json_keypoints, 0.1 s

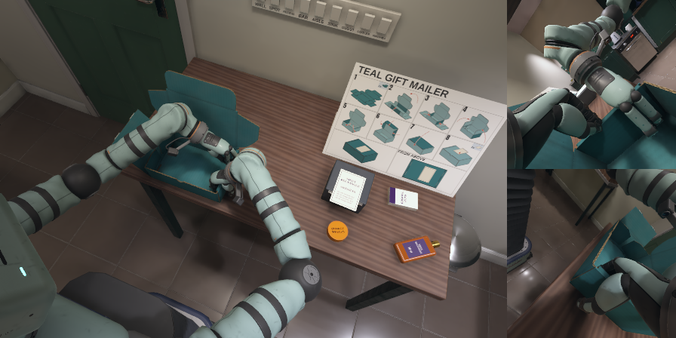R 530 -104 828, -1 -13 -99, 4 99 -13, 26, tips 12 20 105, 17 59 105, 3 59 105. L 594 -95 887, 3 -35 -93, -3 93 -36, 0, tips 11 -32 105, 17 -37 104, 3 -40 103. Base. Camera 176 -320 1686, 46 17 -87, 37 -93 2
{"right": {"points": [530.3, -89.0, 946.7, 528.8, -126.9, 830.6, 530.4, -81.5, 824.7], "thumb": [12.1, 20.4, 104.7], "index": [17.2, 58.6, 104.9], "middle": [3.0, 59.0, 105.2]}, "left": {"points": [591.3, -52.1, 999.3, 594.0, -85.4, 883.6, 594.7, -104.0, 890.7], "thumb": [11.1, -31.8, 104.6], "index": [17.2, -37.4, 103.7], "middle": [3.0, -40.2, 102.8]}, "base": [0.0, 0.0, 0.000]}

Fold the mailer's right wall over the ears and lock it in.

{"right": {"points": [533.7, -89.4, 946.1, 531.9, -127.2, 829.9, 533.5, -82.0, 824.1], "thumb": [12.4, 20.8, 104.0], "index": [17.2, 58.4, 104.9], "middle": [3.0, 58.2, 105.2]}, "left": {"points": [593.6, -52.9, 984.9, 594.9, -84.4, 868.7, 595.8, -103.4, 875.6], "thumb": [13.2, -40.4, 101.9], "index": [16.8, -34.0, 102.2], "middle": [3.3, -37.2, 103.7]}, "base": [-0.1, 0.0, 0.000]}
